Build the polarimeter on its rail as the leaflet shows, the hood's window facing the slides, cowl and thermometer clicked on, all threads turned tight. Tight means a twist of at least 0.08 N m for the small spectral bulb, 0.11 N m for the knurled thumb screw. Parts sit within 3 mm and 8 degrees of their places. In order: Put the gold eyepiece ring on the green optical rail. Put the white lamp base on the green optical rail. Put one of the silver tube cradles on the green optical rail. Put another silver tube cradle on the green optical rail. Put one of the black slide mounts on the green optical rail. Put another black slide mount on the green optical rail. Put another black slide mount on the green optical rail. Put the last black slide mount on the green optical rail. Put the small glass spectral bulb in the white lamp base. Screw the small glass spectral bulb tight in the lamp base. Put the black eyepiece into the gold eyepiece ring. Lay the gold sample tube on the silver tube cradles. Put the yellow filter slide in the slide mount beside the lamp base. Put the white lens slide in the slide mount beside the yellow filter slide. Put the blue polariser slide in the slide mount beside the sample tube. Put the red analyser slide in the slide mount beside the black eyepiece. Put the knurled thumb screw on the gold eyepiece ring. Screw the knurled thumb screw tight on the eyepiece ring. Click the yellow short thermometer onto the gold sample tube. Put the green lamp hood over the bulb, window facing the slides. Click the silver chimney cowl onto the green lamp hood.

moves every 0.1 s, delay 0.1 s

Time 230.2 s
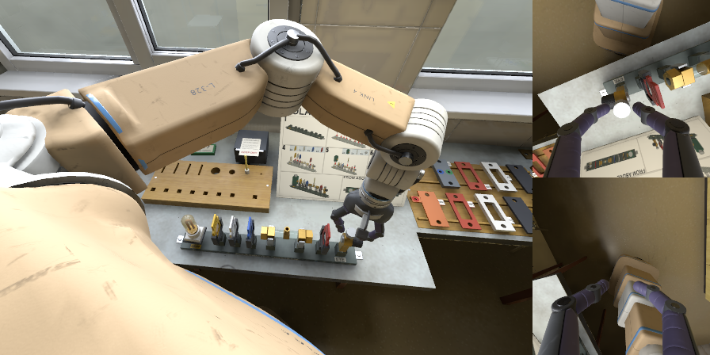C550 R603612223499600499461499408035t500474646i500525647e622522178 L550630310500600499409501542025t500521646i500479647e502538323 E541550

Lt500494500i500506500
Lt500498499i500502499
Lt500489496i500515494
Lt500480491i500528486
Lt500473486i500537479
Lt500474487i500536480
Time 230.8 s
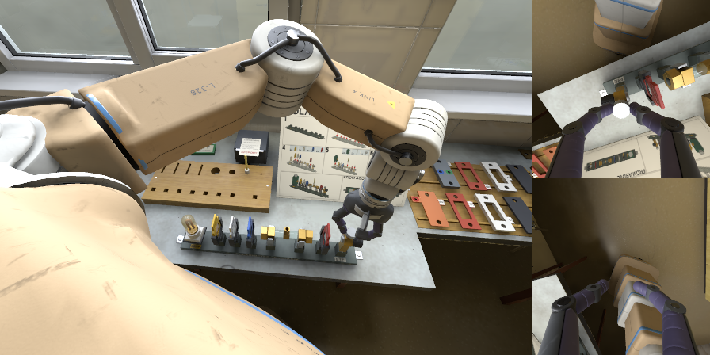C550 R603612223499600499461499408035t500474646i500525647e622522178 L550630310500600499409501543018t500518646i500483646e502538323 E541550

hold
L498498500t500478490i500533483
Lt500484493i500525489
L498498500500504500500t500489496i500518493
L498500500500523499500
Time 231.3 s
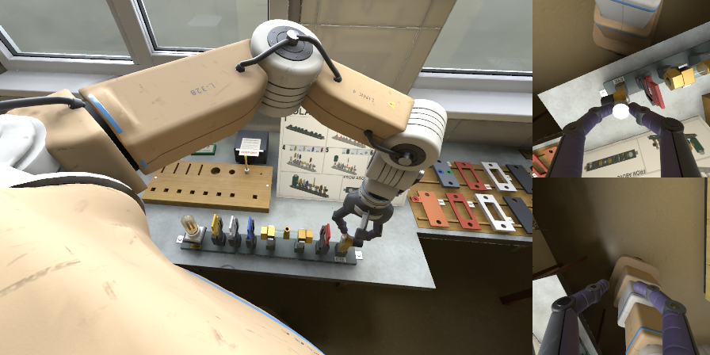C550 R603612223499600499461499408035t500474646i500525647e622522178 L550630310500600499410501544019t500518646i500482646e502538323 E541550

L498502500500544499500
L498502500500554499500e504488494
L498502500500558500500t500485494i500521491
L498502500500556500500t500482493i500525489
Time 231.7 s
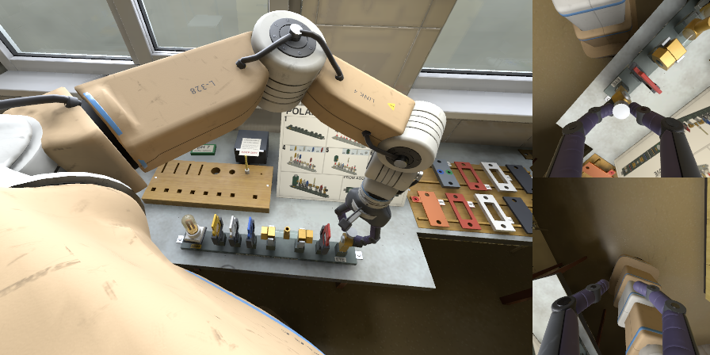C550 R603612223499600499461499408035t500474646i500525647e622522178 L550630310500600499460501592019t500518646i500483646e503534321 E541550

L498502500500558499500t500480491i500528486
L498501500500557499500t500478490i500531484
L498501499500557500500t500476489i500534482e503497496
L498501499500558500500t500475488i500536481e502502498
